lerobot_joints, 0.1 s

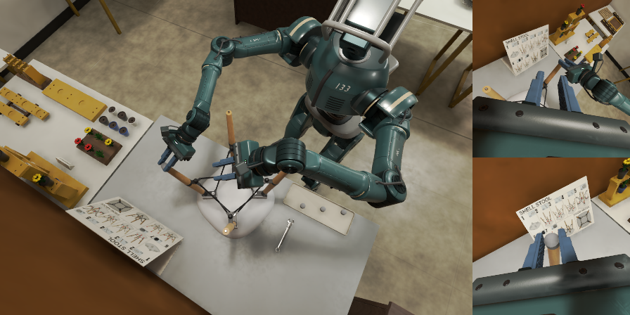R joints 99 22 -98 66 -125 49 57, 746 -126 1181, 84 5 -54, 6 -100 1, 24. L joints 107 31 -71 74 -89 65 24, 629 84 1374, 63 -53 -57, -50 -84 24, 25. Torso joints 475. Base. Camera 702 325 2003, -19 -36 -91, -81 59 -6
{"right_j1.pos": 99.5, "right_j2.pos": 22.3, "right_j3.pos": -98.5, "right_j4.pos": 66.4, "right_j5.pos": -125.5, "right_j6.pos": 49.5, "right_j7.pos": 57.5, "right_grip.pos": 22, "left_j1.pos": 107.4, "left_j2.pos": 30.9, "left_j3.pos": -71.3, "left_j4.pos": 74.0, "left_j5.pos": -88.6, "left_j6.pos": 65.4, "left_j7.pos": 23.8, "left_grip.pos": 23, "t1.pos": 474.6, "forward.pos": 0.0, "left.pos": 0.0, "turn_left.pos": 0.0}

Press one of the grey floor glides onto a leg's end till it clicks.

{"right_j1.pos": 99.1, "right_j2.pos": 22.2, "right_j3.pos": -98.6, "right_j4.pos": 66.2, "right_j5.pos": -125.5, "right_j6.pos": 49.3, "right_j7.pos": 57.5, "right_grip.pos": 0, "left_j1.pos": 107.4, "left_j2.pos": 30.8, "left_j3.pos": -71.3, "left_j4.pos": 73.8, "left_j5.pos": -88.5, "left_j6.pos": 65.4, "left_j7.pos": 23.6, "left_grip.pos": 23, "t1.pos": 474.4, "forward.pos": 0.0, "left.pos": 0.0, "turn_left.pos": 0.0}
